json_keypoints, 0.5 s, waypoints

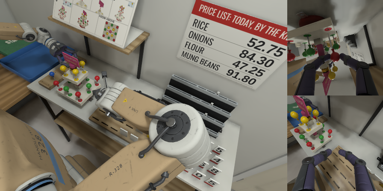R 412 3 1071, 45 62 -64, 81 -59 0, 17, tips 0 -17 146, 0 17 146. L 461 317 1001, 11 -93 -34, 98 5 20, 20, tips 0 19 146, 0 -18 146. Base. Camera 118 -365 1617, 55 32 -77, 62 -78 12
{"right": {"points": [358.0, -71.1, 1147.5, 397.3, 14.3, 1070.6, 427.2, -7.6, 1070.5], "thumb": [0.0, -17.0, 145.7], "index": [0.0, 16.6, 146.4]}, "left": {"points": [447.5, 429.0, 1041.2, 480.9, 317.9, 1004.7, 441.4, 316.0, 996.7], "thumb": [0.0, 19.1, 145.7], "index": [0.0, -17.8, 146.4]}, "base": [0.0, 0.0, 0.000]}

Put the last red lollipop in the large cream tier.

{"right": {"points": [358.0, -70.7, 1148.2, 396.6, 14.6, 1070.8, 426.9, -7.2, 1070.8], "thumb": [0.0, -17.2, 145.3], "index": [0.0, 16.2, 145.6]}, "left": {"points": [450.5, 422.9, 1036.7, 473.0, 310.5, 999.0, 448.1, 310.2, 993.8], "thumb": [0.0, 11.1, 143.3], "index": [0.0, -5.7, 142.0]}, "base": [0.1, 0.1, -0.001]}
